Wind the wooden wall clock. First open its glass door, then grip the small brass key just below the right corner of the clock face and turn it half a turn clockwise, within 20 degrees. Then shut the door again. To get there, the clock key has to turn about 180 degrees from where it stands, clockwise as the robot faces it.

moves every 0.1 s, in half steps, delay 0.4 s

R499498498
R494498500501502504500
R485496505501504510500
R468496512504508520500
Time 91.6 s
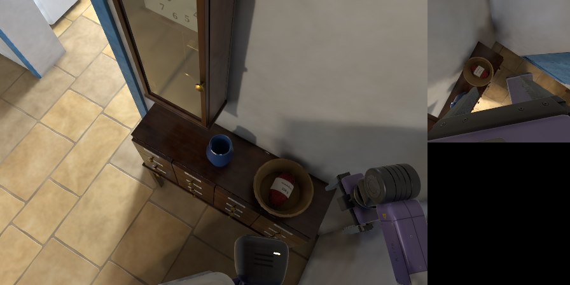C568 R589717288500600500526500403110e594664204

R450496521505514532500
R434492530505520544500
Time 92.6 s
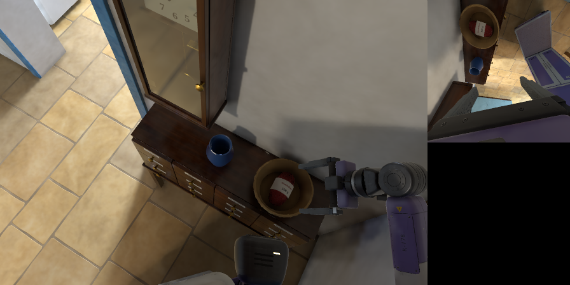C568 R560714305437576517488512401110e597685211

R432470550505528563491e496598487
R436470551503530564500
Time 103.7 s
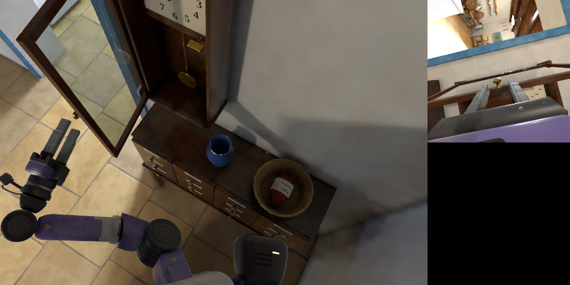C568 R408692335523500597500400500052e468731266

R592458522500502500500
R595462536500512500496
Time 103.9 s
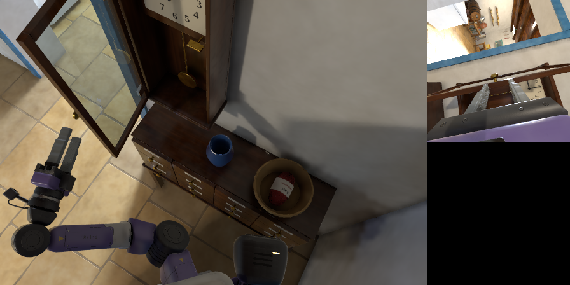C568 R414689330512501599500400501052e475737266

R594466549500520500500
R592468554500526500490
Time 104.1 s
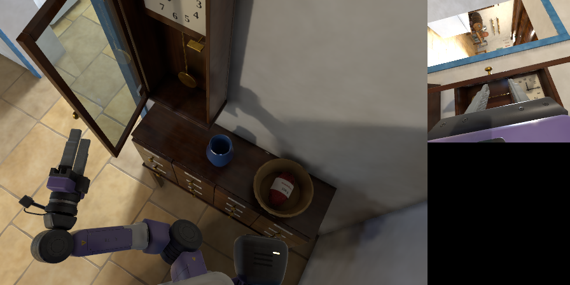C568 R423685330506500600500400500052e484739268

R590470556502528499500
R591474558502530499493
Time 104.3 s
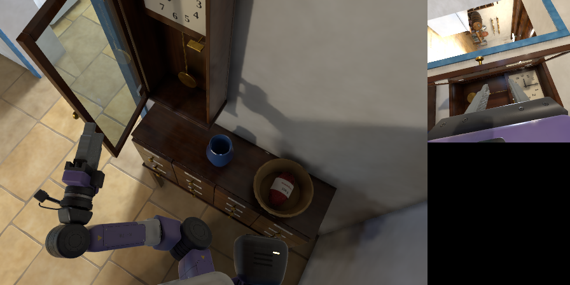C568 R433681334510500599500400500052e489738270

R588476563500530500500
R584478564500528500495
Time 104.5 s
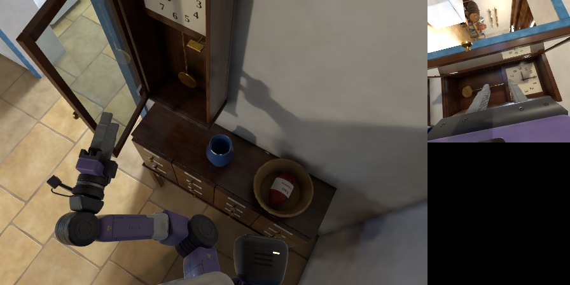C568 R441679339517500599500400500042e491736271

R580480566500524500500
R577484567500520500500
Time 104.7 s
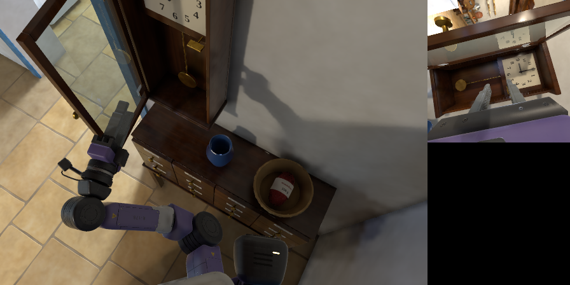C568 R453675347531500595500400500035e495732273

R573486568500512500500
R566488566502506501500
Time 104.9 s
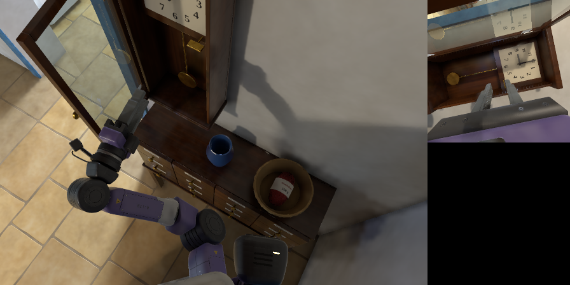C568 R462673355541500591500400500030e497728275

R556492560
R547494557500500500500
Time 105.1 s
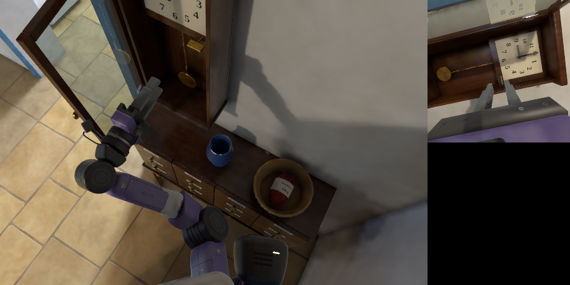C568 R471672363548500588500400501030e499725276

R539494553
R534496550
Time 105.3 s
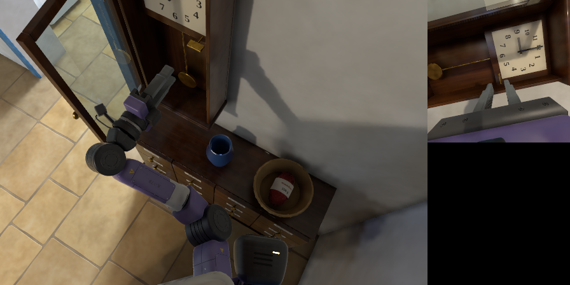C568 R477671369550500586500400500030e500724276

R527498542
R520496532
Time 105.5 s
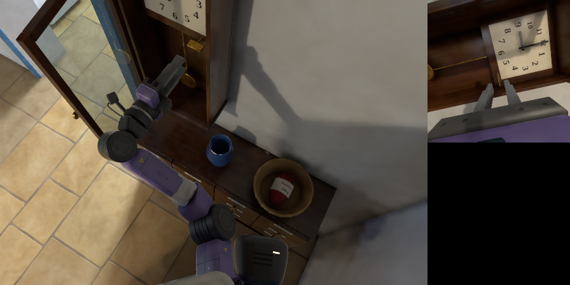C568 R484670377551500586500400500030e503721277

R512496519
R505498511
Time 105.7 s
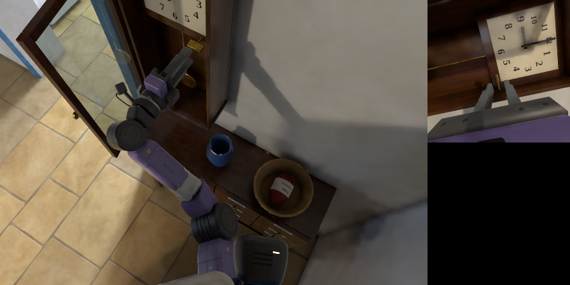C568 R488670383551500586500400500030e505719278

hold
R499496498
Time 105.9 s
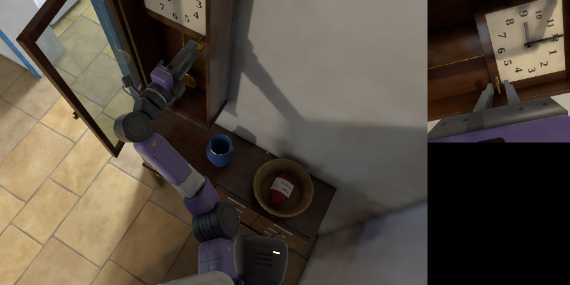C568 R490670387551500586500400500030e505718278

R501496496500500500470
hold
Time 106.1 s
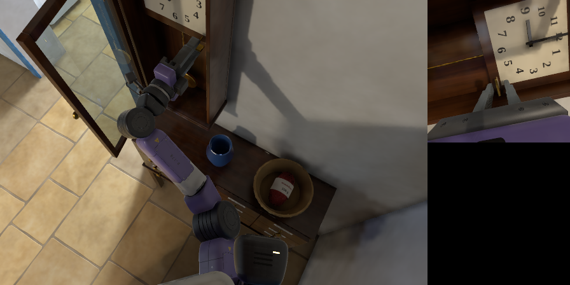C568 R491670389551500586500400500030e505717278

hold
hold
hold
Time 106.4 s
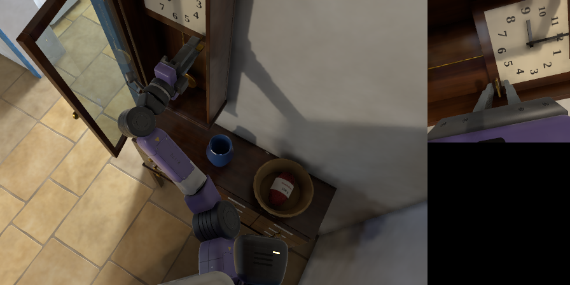C568 R491670389551500586500400500030e505717278

hold
hold
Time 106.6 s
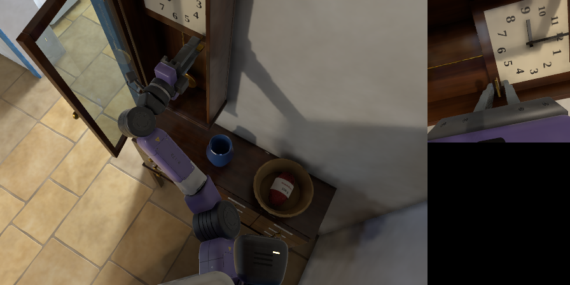C568 R491670389551501586500400501007e505717278

hold
hold
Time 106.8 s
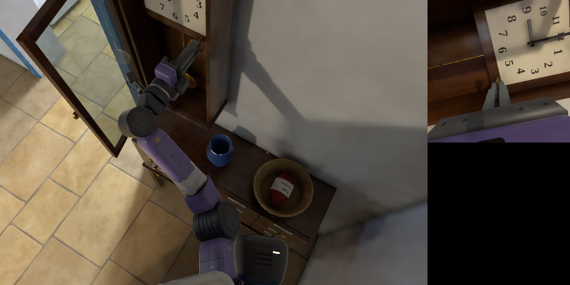C568 R491671389551500586500400500006e505717278

R499492496507500510500
R499492496516500526500
R499492496528500544500
R499492496538500562500
R499492496547500578500
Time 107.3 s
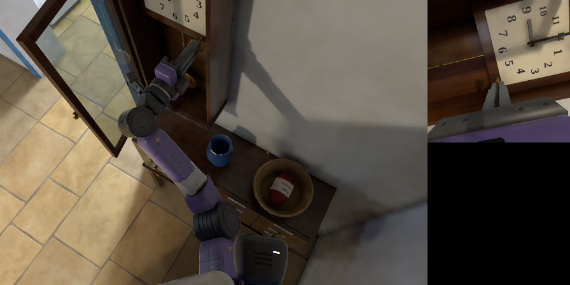C568 R491671389551500586503400499006e505718278

R499492496551500587500
R499492496555500592500
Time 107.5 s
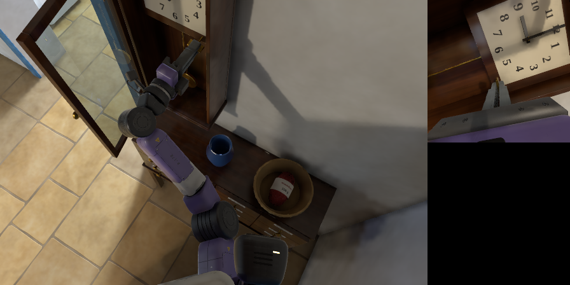C568 R491671389551500586514401492006e504718278

R499492496556500594500
R499490496555500592500
